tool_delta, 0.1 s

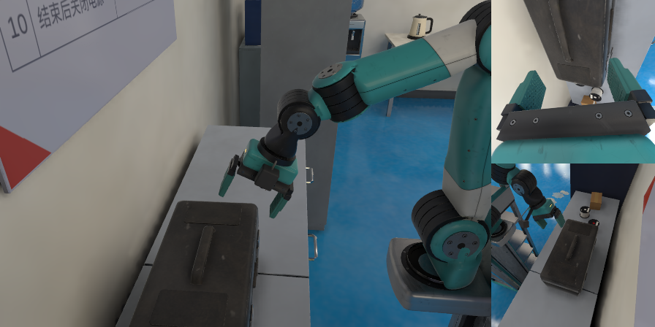R 6 439 637, -42 90 4, 90 43 -7, 93. Camera 768, 0 50 87, 100 1 0

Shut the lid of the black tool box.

done
